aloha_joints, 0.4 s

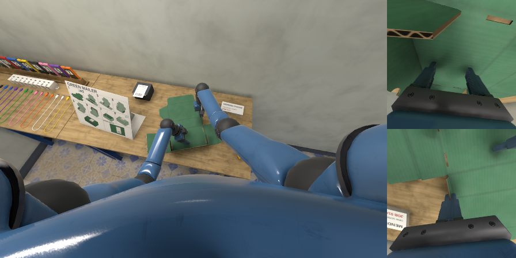R joints -12 37 42 0 -86 6, 596 -100 60, -10 -2 -99, -10 99 -1, 2. L joints -17 5 81 23 -77 -71, 452 14 19, 4 -41 -91, 100 9 0, 72. Torso joints 775. Base. Camera 86 -4 880, 44 -4 -90, -8 -100 0
[-0.294, 0.088, 1.411, 0.405, -1.351, -1.243, 0.76, -0.214, 0.654, 0.734, 0.008, -1.497, 0.111, 0.02, 0.775, 0.000, 0.000, 0.000]

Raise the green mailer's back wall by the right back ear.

[-0.300, 0.094, 1.363, 0.412, -1.304, -1.249, 0.77, -0.219, 0.521, 0.990, 0.004, -1.537, 0.118, 0.03, 0.773, 0.000, 0.000, 0.000]
